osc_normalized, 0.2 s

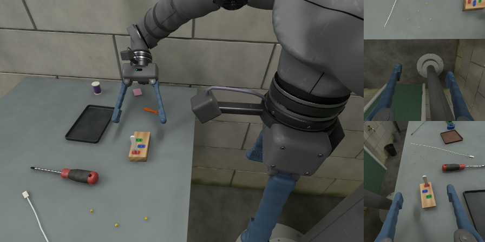R 617 -280 97, 8 75 -66, 99 -14 -4, 124. L 414 37 228, 0 0 -100, -35 -94 0, 124. Camera 547 189 524, -8 -72 -68, -99 10 2

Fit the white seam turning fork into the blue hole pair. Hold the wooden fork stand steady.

[0.017, 0.021, 0.009, 0.007, -0.033, 0.023, -1.00, 0.000, 0.000, 0.000, 0.000, 0.000, 0.000, -1.00]
